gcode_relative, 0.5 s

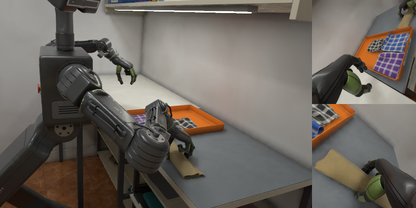R 412 -218 815, 1 -1 -100, 100 -6 1, 62, tips 15 7 124, 24 85 125, 6 84 125, -10 40 66, -22 40 59. L 345 296 987, 17 1 -99, -83 54 -14, 40, tips 15 -19 124, 24 -74 125, 7 -74 126, -10 -40 66, -21 -39 60. Base. Camera -48 -1042 1318, 37 88 -30, 93 -37 7

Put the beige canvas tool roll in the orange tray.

T1 G91 G1 X0.0 Y0.0 Z0.0 A0.0 B0.0 C0.0 S46.9
T1 M100 (thumb) 0.0 5.4 0.0
T1 M100 (index) 0.0 -7.4 0.0
T1 M100 (middle) -0.1 -7.3 0.1
